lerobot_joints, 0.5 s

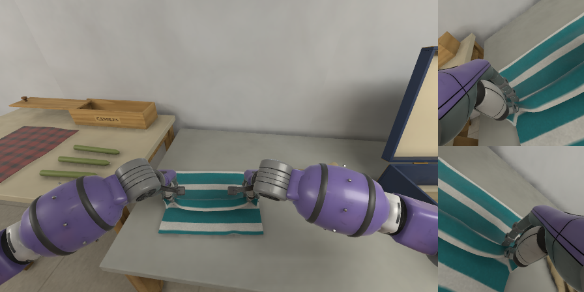R joints 89 38 -78 108 30 -76 71, 549 -94 70, 2 0 -100, 100 0 2, 0, tips 16 45 122, 25 56 125, 4 57 125, -13 51 122. L joints 73 42 -57 110 27 -77 56, 549 147 70, 2 0 -100, -100 0 -2, 0, tips 16 -43 123, 22 -57 126, 3 -54 125, -12 -48 122. Torso joints 398. Base. Head 0 36. Camera 185 0 533, 81 0 -59, 0 -100 0
{"right_j1.pos": 88.7, "right_j2.pos": 38.2, "right_j3.pos": -77.6, "right_j4.pos": 107.5, "right_j5.pos": 30.1, "right_j6.pos": -76.2, "right_j7.pos": 71.0, "right_grip.pos": 0, "right_thumb_x.pos": 15.8, "right_thumb_y.pos": 44.7, "right_thumb_z.pos": 122.1, "right_index_x.pos": 25.2, "right_index_y.pos": 56.4, "right_index_z.pos": 125.4, "right_middle_x.pos": 3.9, "right_middle_y.pos": 57.1, "right_middle_z.pos": 125.1, "right_ring_x.pos": -12.7, "right_ring_y.pos": 51.5, "right_ring_z.pos": 121.7, "left_j1.pos": 72.6, "left_j2.pos": 42.0, "left_j3.pos": -56.5, "left_j4.pos": 109.5, "left_j5.pos": 27.4, "left_j6.pos": -76.8, "left_j7.pos": 56.2, "left_grip.pos": 0, "left_thumb_x.pos": 15.8, "left_thumb_y.pos": -42.7, "left_thumb_z.pos": 123.3, "left_index_x.pos": 22.2, "left_index_y.pos": -57.1, "left_index_z.pos": 126.3, "left_middle_x.pos": 2.9, "left_middle_y.pos": -54.3, "left_middle_z.pos": 125.0, "left_ring_x.pos": -12.1, "left_ring_y.pos": -48.5, "left_ring_z.pos": 121.7, "t1.pos": 397.9, "forward.pos": 0.0, "left.pos": 0.0, "turn_left.pos": 0.0, "pan.pos": 0.0, "tilt.pos": 36.0}

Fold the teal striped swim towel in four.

{"right_j1.pos": 85.5, "right_j2.pos": 39.0, "right_j3.pos": -78.6, "right_j4.pos": 109.7, "right_j5.pos": 27.4, "right_j6.pos": -76.3, "right_j7.pos": 73.1, "right_grip.pos": 0, "right_thumb_x.pos": 19.5, "right_thumb_y.pos": 71.0, "right_thumb_z.pos": 107.9, "right_index_x.pos": 20.0, "right_index_y.pos": 38.2, "right_index_z.pos": 117.3, "right_middle_x.pos": 4.4, "right_middle_y.pos": 47.8, "right_middle_z.pos": 120.2, "right_ring_x.pos": -12.7, "right_ring_y.pos": 51.9, "right_ring_z.pos": 121.7, "left_j1.pos": 68.9, "left_j2.pos": 43.0, "left_j3.pos": -57.3, "left_j4.pos": 111.5, "left_j5.pos": 25.2, "left_j6.pos": -76.1, "left_j7.pos": 58.0, "left_grip.pos": 0, "left_thumb_x.pos": 19.2, "left_thumb_y.pos": -71.5, "left_thumb_z.pos": 108.2, "left_index_x.pos": 19.4, "left_index_y.pos": -34.8, "left_index_z.pos": 116.3, "left_middle_x.pos": 4.3, "left_middle_y.pos": -44.9, "left_middle_z.pos": 120.2, "left_ring_x.pos": -12.1, "left_ring_y.pos": -48.3, "left_ring_z.pos": 121.7, "t1.pos": 397.9, "forward.pos": 0.0, "left.pos": 0.0, "turn_left.pos": 0.0, "pan.pos": 0.0, "tilt.pos": 36.1}
